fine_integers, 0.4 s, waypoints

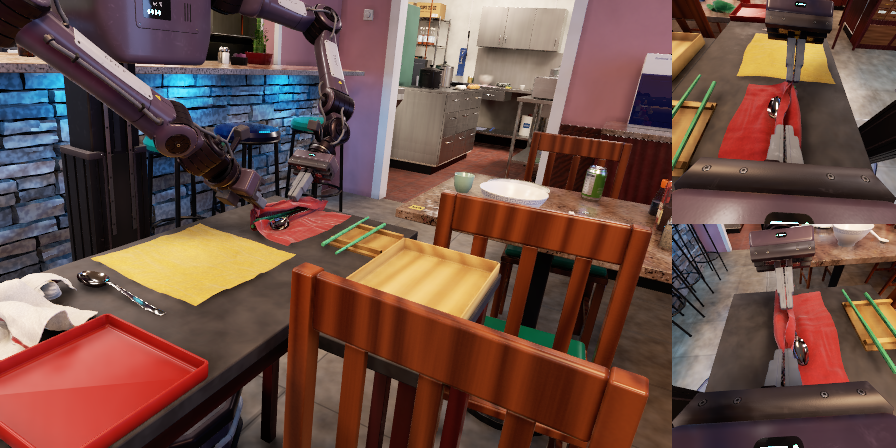R 346 44 65, 2 79 -61, 100 1 3, 2. L 356 162 61, 2 -79 -61, -100 0 -3, 1. Base. Camera 987 -743 379, -47 82 -33, 85 52 8
34570,4381,6526,-16676,-17041,-8499,207,35610,16155,6066,16766,-16976,8546,147,0,0,0

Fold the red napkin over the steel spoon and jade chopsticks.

31849,4419,8770,-16492,-17826,-9619,336,32761,16161,8400,16588,-17765,9671,310,-7,21,-2
